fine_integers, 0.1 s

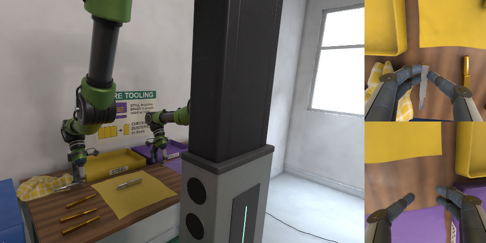R 465 -190 887, 8 1 -100, 100 0 8, 39, tips 0 -29 145, 12 28 147, -12 28 147. L 498 202 883, 4 0 -100, -100 6 -4, 7, tips 0 11 144, 12 -13 146, -12 -13 146. Base. Camera -428 458 1344, 73 -66 -21, -66 -75 4
46475,-18953,88706,21877,21822,1015,3932,0,-2872,14534,1152,2786,14692,-1151,2753,14698,49751,20190,88308,-21386,22599,-490,739,0,1118,14421,1152,-1328,14627,-1151,-1333,14621,0,0,0

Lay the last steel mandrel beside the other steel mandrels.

46386,-18967,88750,21877,21822,1031,3913,0,-2906,14610,1151,2797,14686,-1152,2764,14692,46769,16723,90027,-21166,21972,-1485,0,0,-1206,13147,1151,668,13740,-1151,476,13772,20,10,-2
